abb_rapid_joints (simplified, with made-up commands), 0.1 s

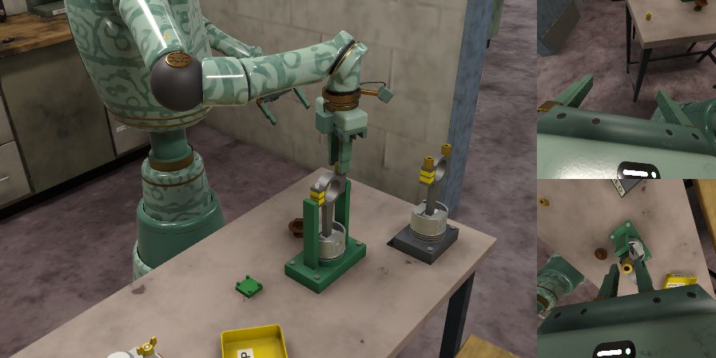R joints 36 67 -39 101 107 -111 -142, 403 -430 1033, -1 -1 -100, 38 -93 1, 27. L joints -7 43 -32 103 84 -28 118, 346 169 875, 47 -67 -57, -87 -44 -20, 110. Torso joints 469. Base. Camera 256 -1341 1555, 1 86 -52, 100 -3 -4
T_ROB_R: MoveAbsJ [36.0,67.2,-39.0,101.0,106.7,-111.2,-141.6], v10, fine, tool0;
T_ROB_R: g_MoveTo 27.3;
T_ROB_L: MoveAbsJ [-7.1,43.2,-32.0,102.7,84.1,-28.3,117.6], v10, fine, tool0;
T_ROB_L: g_MoveTo 110.0;
Set_torso [469.3];
Set_base [0.0,0.0,0.0];

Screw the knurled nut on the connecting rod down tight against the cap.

T_ROB_R: MoveAbsJ [36.2,67.2,-39.1,100.9,106.9,-111.3,-141.5], v10, fine, tool0;
T_ROB_R: g_MoveTo 0.3;
